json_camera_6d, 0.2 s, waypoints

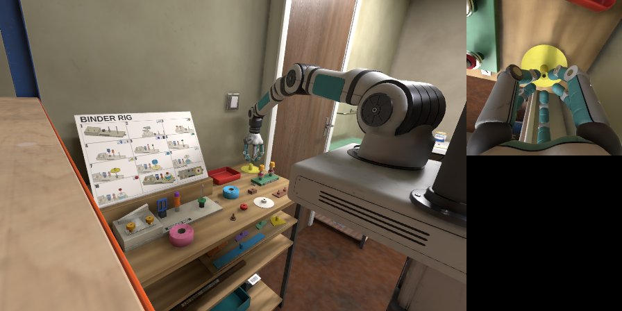R 104 17 1205, -7 95 31, -8 -32 95, 31, tips 0 -24 147, 23 -7 146, 14 19 146, -14 19 147, -22 -8 146. Base. Camera 458, 7 -95 -31
{"arm": {"position": [0.104, 0.017, 1.205], "rotation": [-0.995, -0.042, -0.094, -0.076, -0.318, 0.945], "gripper": 0.031, "thumb": [0.000, -0.024, 0.147], "index": [0.023, -0.007, 0.146], "middle": [0.014, 0.019, 0.146], "ring": [-0.014, 0.019, 0.147], "little": [-0.022, -0.008, 0.146]}, "base": [0.000, 0.000, 0.000]}

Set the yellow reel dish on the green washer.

{"arm": {"position": [0.103, 0.028, 1.208], "rotation": [-0.995, -0.042, -0.094, -0.076, -0.317, 0.945], "gripper": 0.032, "thumb": [0.000, -0.024, 0.147], "index": [0.022, -0.007, 0.146], "middle": [0.014, 0.019, 0.147], "ring": [-0.014, 0.019, 0.147], "little": [-0.023, -0.008, 0.147]}, "base": [0.000, 0.000, 0.000]}
